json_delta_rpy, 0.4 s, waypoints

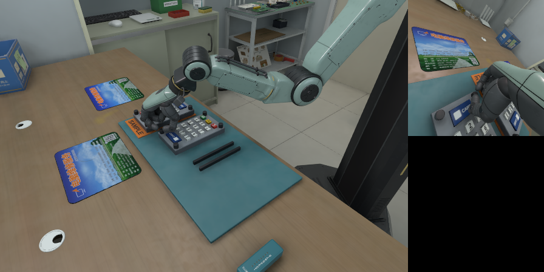R 745 51 39, 0 -1 -100, 91 -41 0, 4, tips 22 40 129, 24 74 131, 8 52 88, -13 49 79. Base. Camera 656 705 522, -6 -78 -62, -100 9 -2

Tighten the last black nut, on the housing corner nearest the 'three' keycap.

{"arm": {"position": {"x": 1.6, "y": 0.4, "z": 0.3}, "rotation": {"roll": 0.5, "pitch": -0.2, "yaw": 31.5}, "thumb": {"thumb_x": -0.7, "thumb_y": -0.7, "thumb_z": 0.0}, "index": {"index_x": -0.4, "index_y": -0.2, "index_z": -0.1}, "middle": {"middle_x": 0.0, "middle_y": -0.3, "middle_z": 1.4}, "ring": {"ring_x": 0.0, "ring_y": -0.1, "ring_z": 0.9}}}
